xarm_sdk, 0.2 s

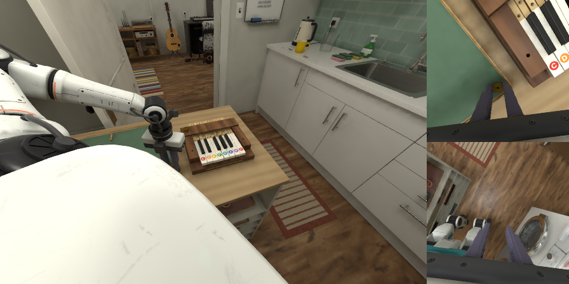R 310 -290 1075, 0 0 -100, -1 -100 0, 40. L 255 449 848, 1 0 -100, 62 -79 0, 24. Base. Head 48 44. Camera 125 61 1347, 48 53 -70, 75 -67 0
right.set_servo_cartesian([310.3, -289.8, 1075.0, -179.7, -0.1, -0.3])
right.set_gripper_position(264)
left.set_servo_cartesian([255.5, 448.8, 847.8, 179.7, -0.2, 38.0])
left.set_gripper_position(160)
base.move(0.0, 0.0, 0.0)
head.move(48.2, 44.2)

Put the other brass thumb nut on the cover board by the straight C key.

right.set_servo_cartesian([310.2, -289.9, 1075.0, -179.7, -0.1, -0.3])
left.set_servo_cartesian([255.4, 448.8, 870.8, 179.7, -0.2, 38.0])
left.set_gripper_position(0)
